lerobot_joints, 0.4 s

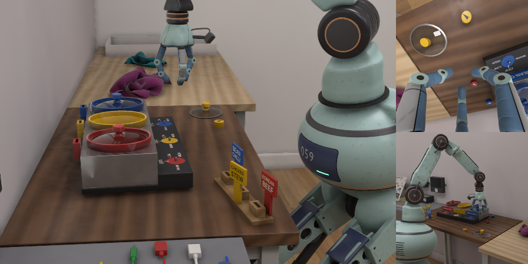R joints 56 19 114 15 42 -86, 235 -359 128, 1 0 -100, 94 35 1, 41, tips 0 -29 146, 25 14 146, -25 15 146. Torso joints 152. Base. Camera 833 955 456, -43 -85 -32, -89 45 0
{"j1.pos": 55.5, "j2.pos": 18.6, "j3.pos": 113.8, "j4.pos": 15.0, "j5.pos": 41.7, "j6.pos": -86.4, "grip.pos": 29, "thumb_x.pos": 0.0, "thumb_y.pos": -28.6, "thumb_z.pos": 146.1, "index_x.pos": 24.8, "index_y.pos": 13.9, "index_z.pos": 146.2, "middle_x.pos": -25.3, "middle_y.pos": 14.6, "middle_z.pos": 146.3, "t1.pos": 151.8, "forward.pos": 0.0, "left.pos": 0.0, "turn_left.pos": 0.0}

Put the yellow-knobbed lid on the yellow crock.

{"j1.pos": 66.3, "j2.pos": 25.1, "j3.pos": 118.4, "j4.pos": 19.9, "j5.pos": 33.3, "j6.pos": -106.0, "grip.pos": 29, "thumb_x.pos": 0.0, "thumb_y.pos": -29.0, "thumb_z.pos": 146.1, "index_x.pos": 24.9, "index_y.pos": 14.0, "index_z.pos": 146.2, "middle_x.pos": -25.9, "middle_y.pos": 14.9, "middle_z.pos": 146.3, "t1.pos": 151.8, "forward.pos": -0.1, "left.pos": 0.0, "turn_left.pos": 0.0}
